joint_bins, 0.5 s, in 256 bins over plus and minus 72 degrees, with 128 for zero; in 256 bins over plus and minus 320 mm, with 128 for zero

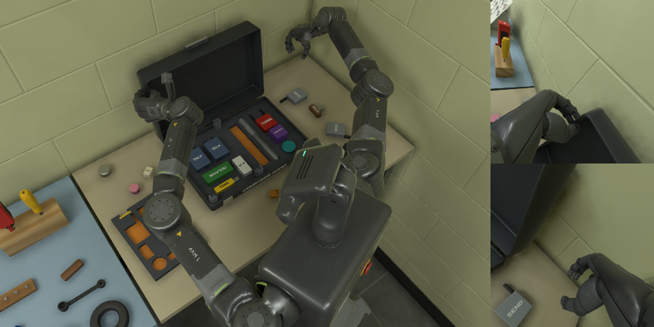R joints 71 71 -50 42 88 -65 -30, 487 -706 150, 0 0 -100, 99 -10 0, 41, tips 15 19 125, 24 75 126, 6 75 125, -10 40 66, -22 39 59. L joints 88 -12 -80 51 21 -66 154, 696 -169 268, 67 -62 -40, -61 -77 16, 4, tips 15 -38 125, 25 -58 126, 6 -57 125, -10 -43 56, -22 -42 51. Torso joints 304. Base. Camera -101 427 1268, 33 -46 -82, -81 -59 0

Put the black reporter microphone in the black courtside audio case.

128 128 128 128 128 128 128 108 128 128 128 128 128 128 128 128 128 128 128 128 128 128 128 131 139 125 149 132 118 133 77 128 134 128 128 123 128 128 122 128 128 129 130 128 129 129 128 128 128 128
